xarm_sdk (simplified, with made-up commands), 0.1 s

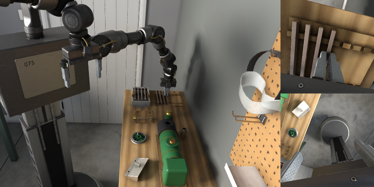R 311 59 494, 0 0 -100, 0 -100 0, 110. L 76 814 26, 0 0 -100, 64 77 0, 7. Base. Camera 944 -251 875, -62 57 -53, 65 76 6
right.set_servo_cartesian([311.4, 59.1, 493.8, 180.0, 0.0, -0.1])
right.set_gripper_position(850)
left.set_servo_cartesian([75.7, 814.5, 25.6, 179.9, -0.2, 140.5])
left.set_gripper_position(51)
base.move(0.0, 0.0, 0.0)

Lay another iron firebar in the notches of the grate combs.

right.set_servo_cartesian([311.3, 58.9, 493.8, 180.0, 0.0, -0.1])
left.set_servo_cartesian([75.7, 814.6, 29.4, 179.8, -0.2, 140.5])
left.set_gripper_position(3)
base.move(0.1, 0.0, 0.0)
